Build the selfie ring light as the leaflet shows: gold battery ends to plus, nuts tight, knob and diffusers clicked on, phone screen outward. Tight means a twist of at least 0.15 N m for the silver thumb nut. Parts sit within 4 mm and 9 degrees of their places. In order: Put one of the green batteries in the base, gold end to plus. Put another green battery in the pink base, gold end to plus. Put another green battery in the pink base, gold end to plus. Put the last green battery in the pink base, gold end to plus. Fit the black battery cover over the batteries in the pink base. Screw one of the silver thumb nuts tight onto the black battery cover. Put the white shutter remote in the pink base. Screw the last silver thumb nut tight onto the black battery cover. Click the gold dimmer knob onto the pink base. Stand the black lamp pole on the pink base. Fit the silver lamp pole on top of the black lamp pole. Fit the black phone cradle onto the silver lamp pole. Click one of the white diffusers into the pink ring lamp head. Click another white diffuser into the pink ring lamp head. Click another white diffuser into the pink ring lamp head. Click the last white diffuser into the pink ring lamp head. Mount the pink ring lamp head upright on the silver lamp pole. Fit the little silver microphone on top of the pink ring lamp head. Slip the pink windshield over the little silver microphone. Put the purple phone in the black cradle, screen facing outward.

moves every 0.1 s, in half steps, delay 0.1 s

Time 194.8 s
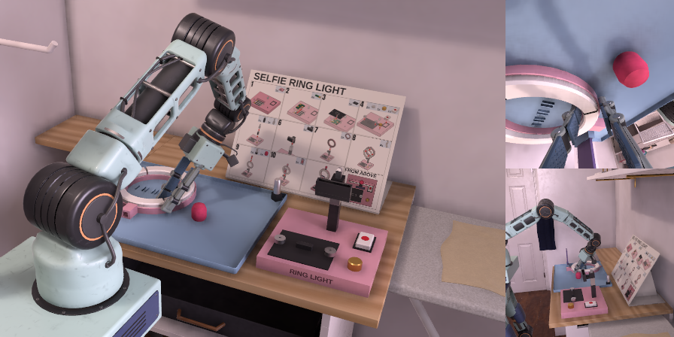C527 R458681558447582477540500408035e482571505

hold
hold
R500488500
R500476500
R500466500
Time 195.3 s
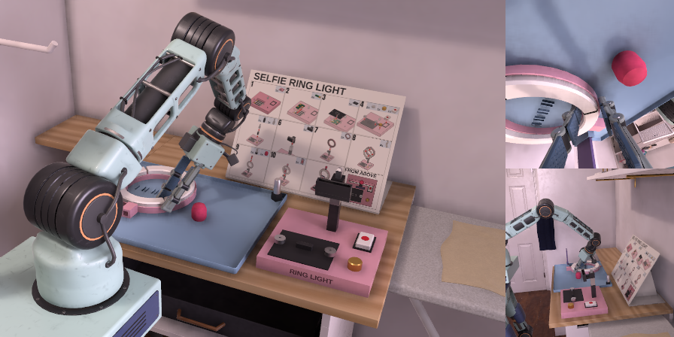C527 R458678558448582477540500408034e482569504

R500458500
R500440500
R500420500e497462476
R500406500
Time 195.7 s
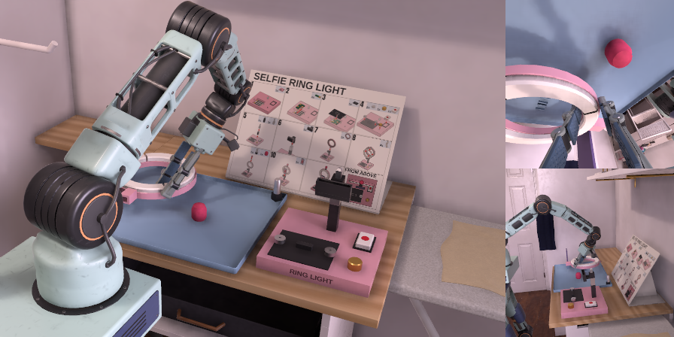C527 R458666558448582477540500408034e480562500

R502396500
R510394496504500500500
R522400493510500498500
R548410485520500494500
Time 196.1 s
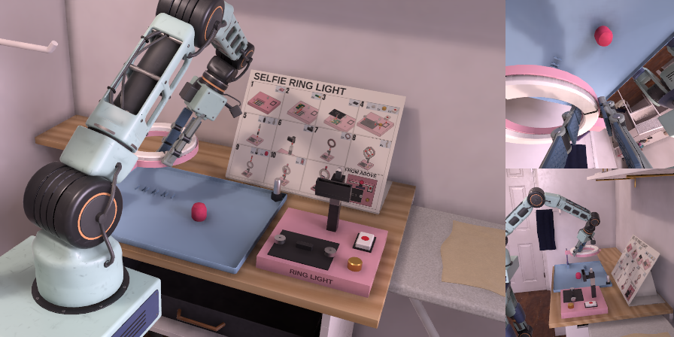C527 R460643558449583480540503408034e477552492

R569430476528500491500
R587452470534500489500
R597470468536498487500
R601478468538498485500
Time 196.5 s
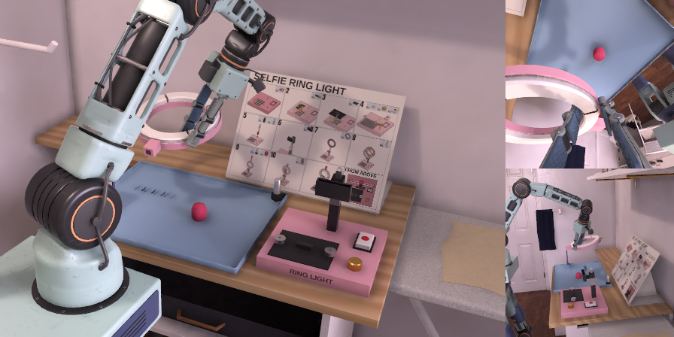C527 R478632552456590501541521411034e476539475

R601480466540500483500
R599482464540500483500
R601482466540500485500
R603480466540500485500
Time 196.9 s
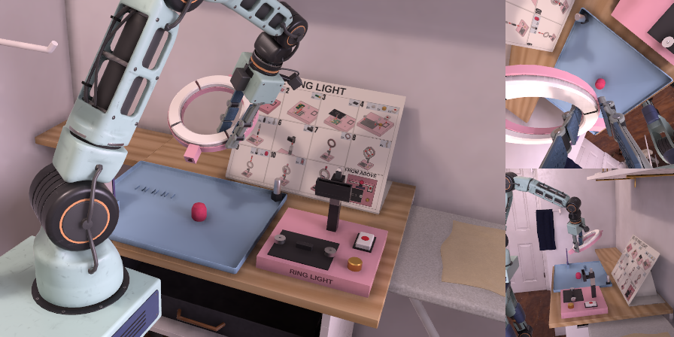C527 R500628544467590529545542421034e473532459

R601480466540500485500
R599480466538500485500
R599482466538500485500e519502452
R601482466540500483500
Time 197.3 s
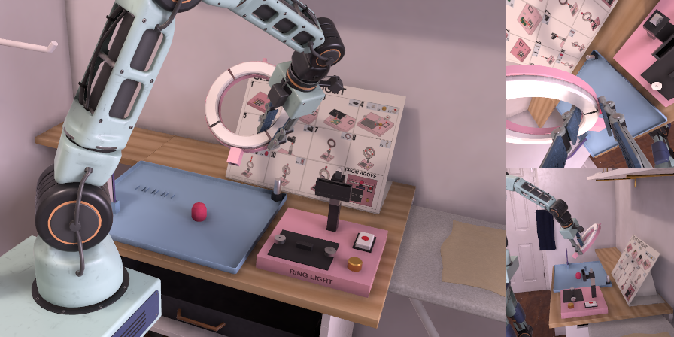C527 R522624537477580555551558436035e475531449

R601482466540500485500
R603480466542500485500
R599480466540500485500
R599480466540502485500
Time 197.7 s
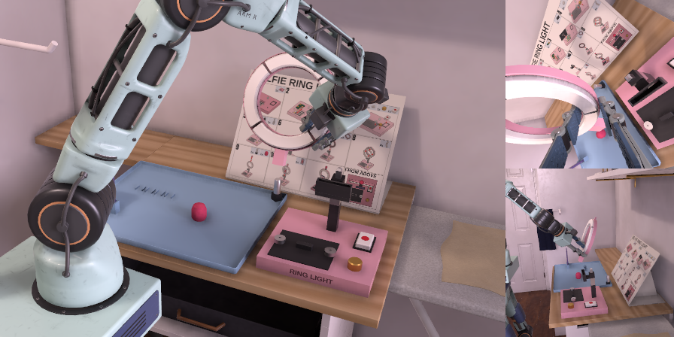C527 R544620530485563577559568456035e485535439

R599480466540500485500
R593482468538500485500
R581484474534502487500
R554496481524502493500
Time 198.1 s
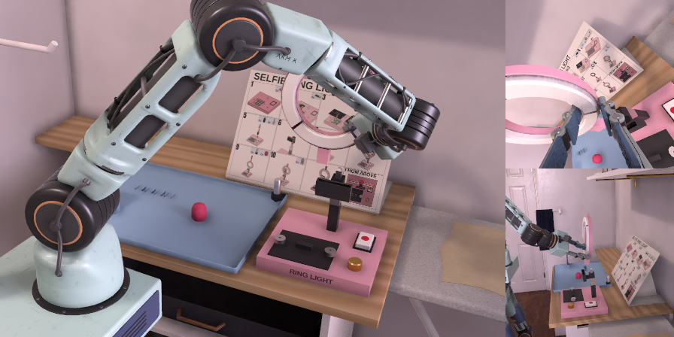C527 R564616523491541591567570475035e498545430

R532510491514502496500
R512510498
R502502500502500500500
hold
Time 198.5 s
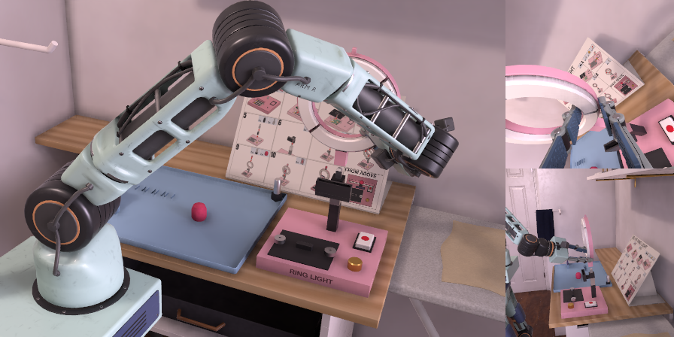C527 R568618521492535593568570479034e503549428

hold
R500508500
R498516502502500500500
R498520502
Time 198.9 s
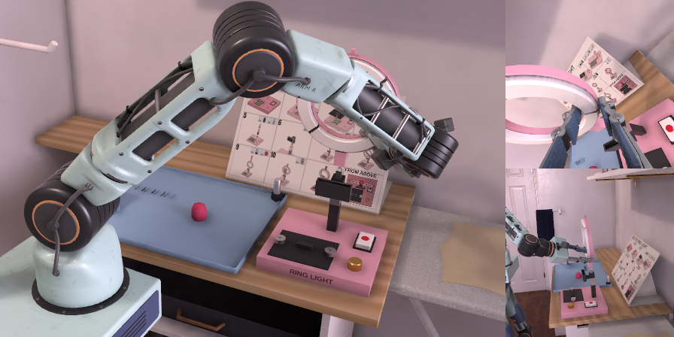C527 R568619522492535593568570480034e503550427

R500520502
R500518500
R502516502
R504514504496500502500
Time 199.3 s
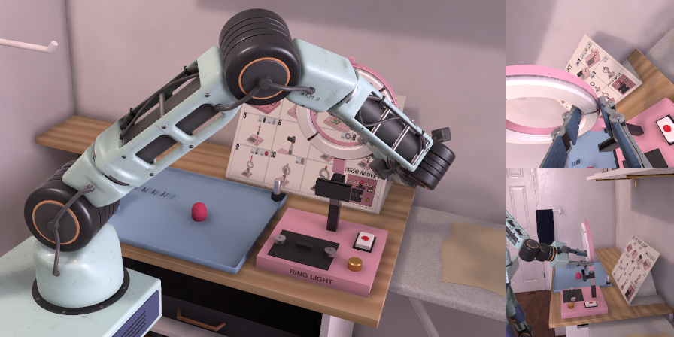C527 R568624522492534594568570480034e505552427

R506510508494500504500
R506508512492500504500
R506506512494500504500
R504506508496500504500
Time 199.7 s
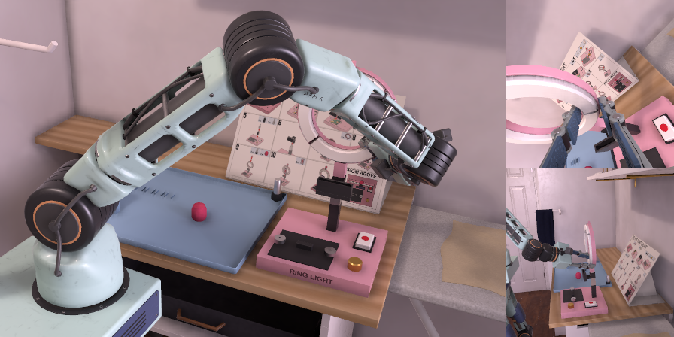C527 R570626524491539592567571476034e506553430

R502508504498500502500
hold
hold
R500500498
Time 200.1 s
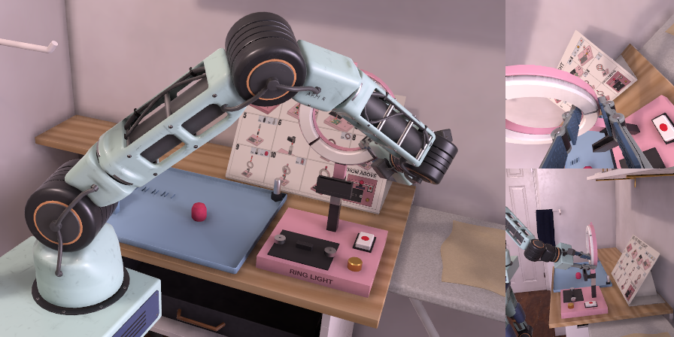C527 R570627525491540591566571476034e507553431

hold
R500500500498500500511
hold
hold
hold
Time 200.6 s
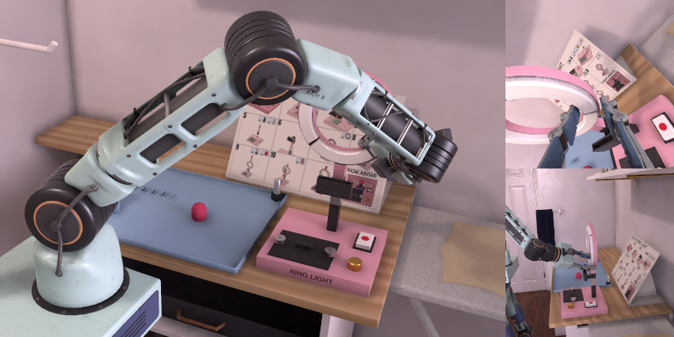C527 R570627525491541591566571475046e507553431

hold
hold
R502494482
R505484462
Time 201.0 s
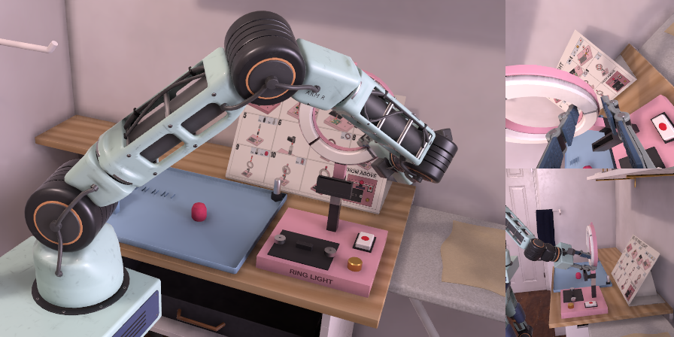C527 R570626524491541591566571475046e506553431

R505476444
R501474440500500500486
R475482453490504498500
R445492473480506496500
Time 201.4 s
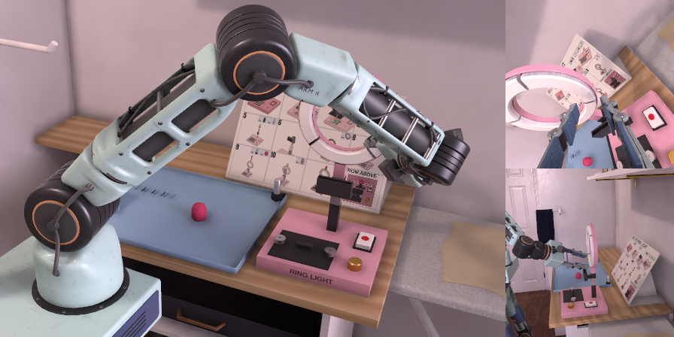C527 R569622512493543590566570472032e501548427

R418504502474508491500
R407518524470510491500
R401524534466510493500
R399522534466510493500
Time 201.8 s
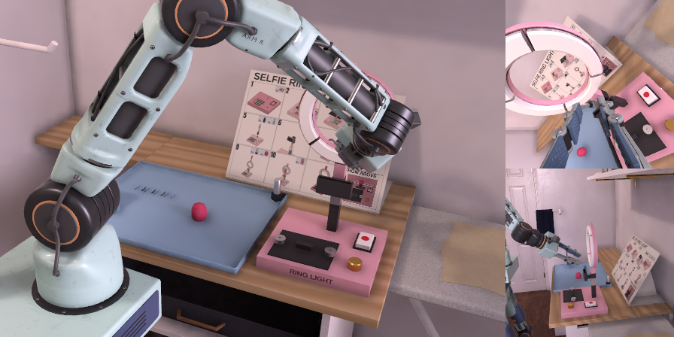C527 R550624515502561579567558453032e479533434

R401522532466510491500
R403526536466510491500
R409530546466512493500
R419534552466512493500
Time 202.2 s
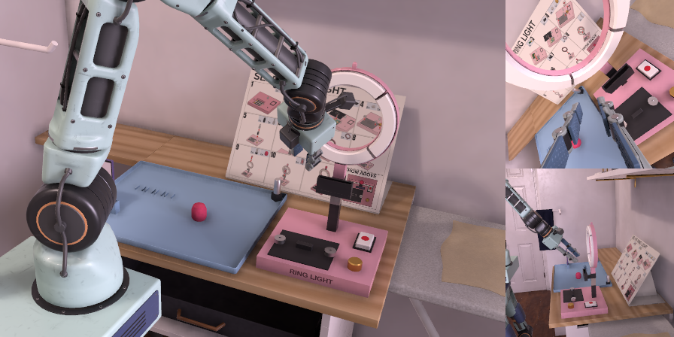C527 R529630523513578561565540436032e459526442

R437536561470510493500
R455536563474508493500
R470540569478508495500
R480546580478508495500
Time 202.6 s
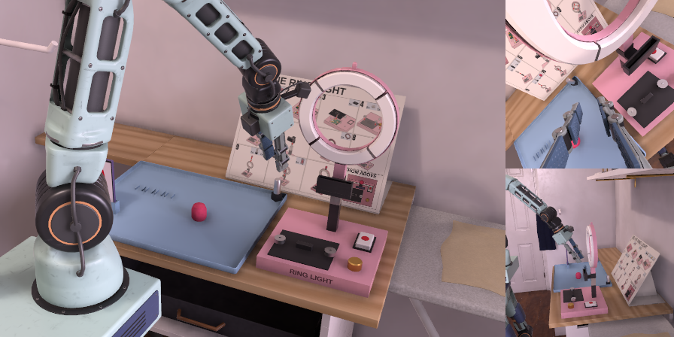C527 R518638537520588543562523425032e459527450

R490550586480508496500
R502552592482508494500
R510552590484508494500
R512552590484506496500
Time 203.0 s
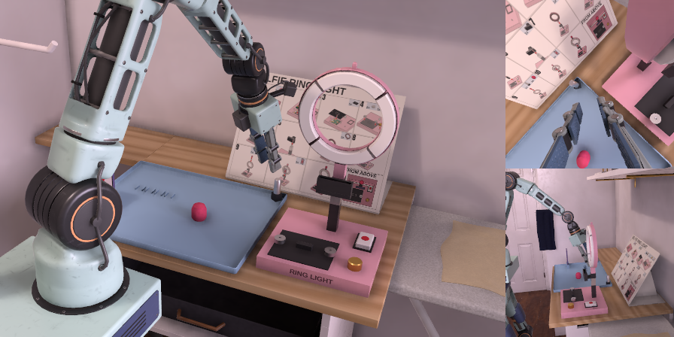C527 R517649557525592529559510420032e467535472

R512554584486506496500
R514558568488504496500
R515556548492502498500
R515546526498502498500
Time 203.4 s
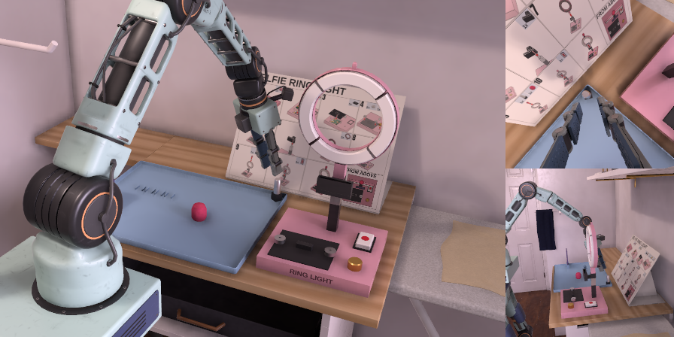C527 R520661573528594519557500418032e471548491

R510530510e514518516
Re510506502
hold
hold
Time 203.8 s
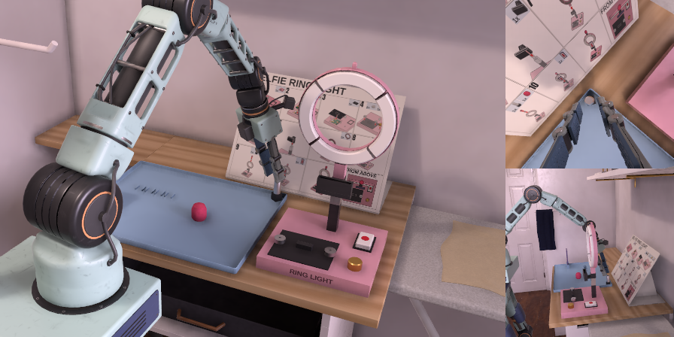C527 R521665574528594519556500417032e473550493

R500500500
R502506500
R506518502
R510530506
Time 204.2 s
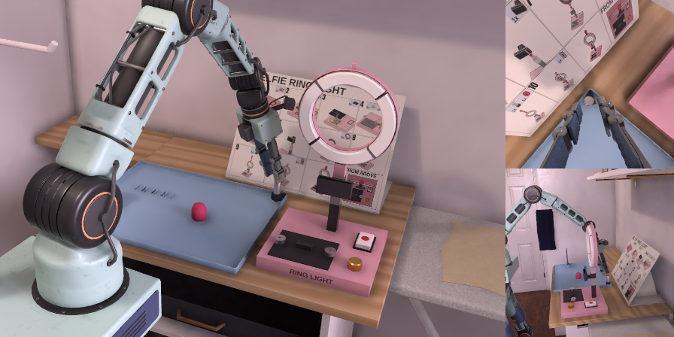C527 R522667574529594520556500417032e473551494

R512538508
R510534508
R508526504
R504514502
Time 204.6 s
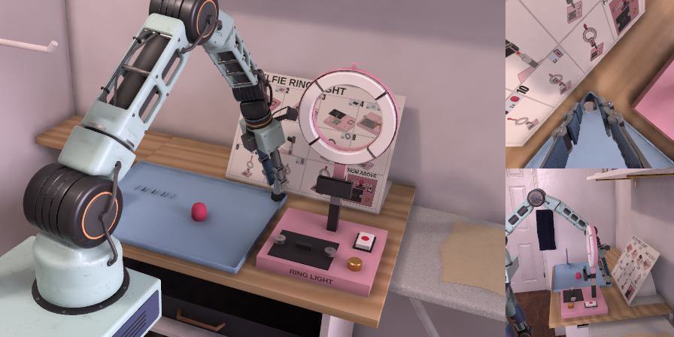C527 R524674576528594520556500417032e475556497

R502506500
hold
hold
R500500500500500500468
hold
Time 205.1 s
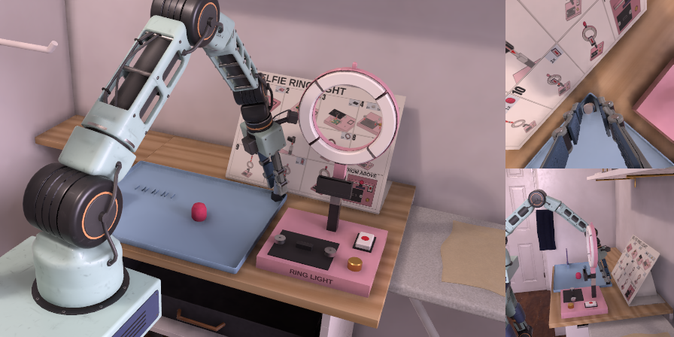C527 R524675576529594520556500417032e475556498

hold
hold
hold
hold
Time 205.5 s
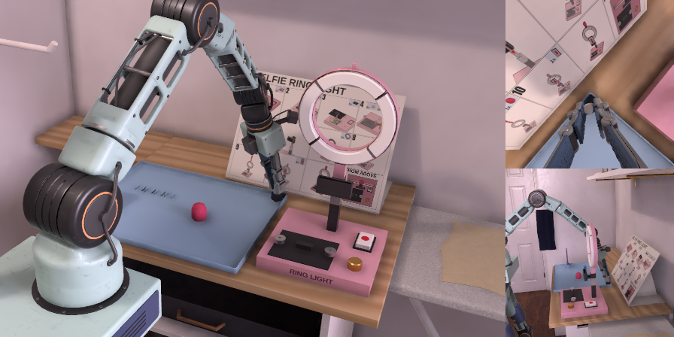C527 R524675576528594520556500417017e475556498

hold
hold
R500486500
R500472500
R500460498
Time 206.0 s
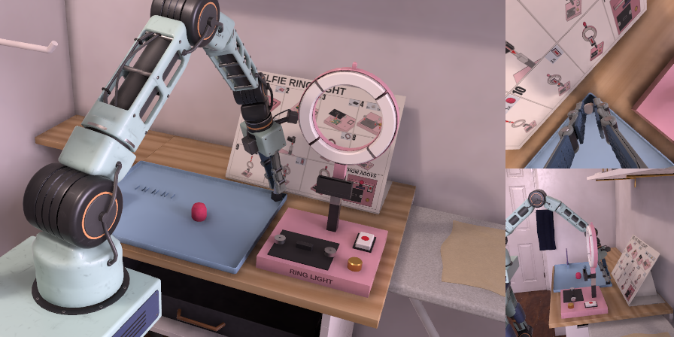C527 R524673576529594520556500417017e475555497

R500448496500498500500
R496426490500494500500
R494410480498490502500
R495398472498488502500
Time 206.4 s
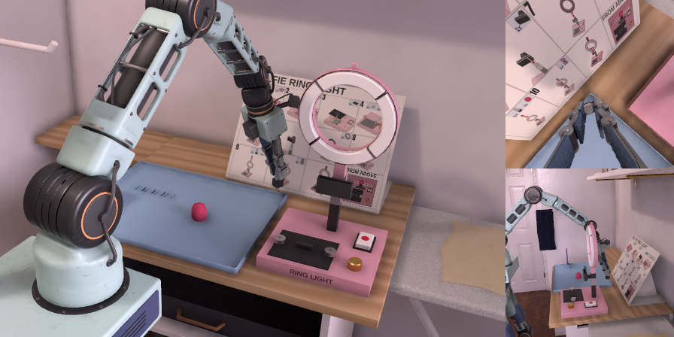C527 R524659574528594521559500419017e473547489

R493398472500488500500
R493396472500488500500
R493396470498488500500
R495398472498488502500
